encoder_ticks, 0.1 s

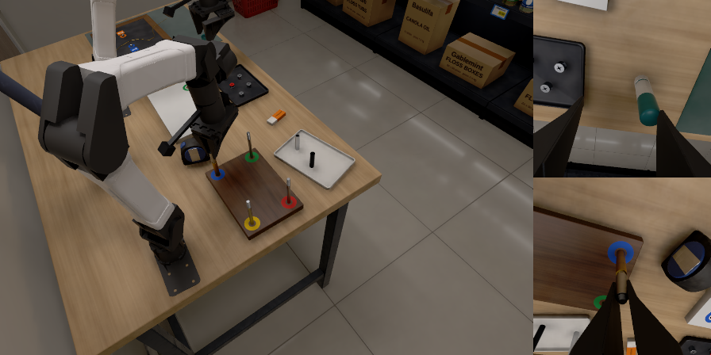R joints 37 -8 117 65 90 4, 232 -168 896, 8 6 -99, -54 84 0, 11. L joints 1 22 79 77 90 3, 397 294 917, 4 0 -100, -4 100 0, 75. Camera 135 -702 1474, 24 56 -79, 88 -47 -6
2466,1961,3374,2791,3074,2091,11,2054,2300,2943,2925,3070,2082,75

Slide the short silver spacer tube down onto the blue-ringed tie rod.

2466,1967,3383,2781,3074,2091,1,2054,2300,2943,2925,3070,2082,75
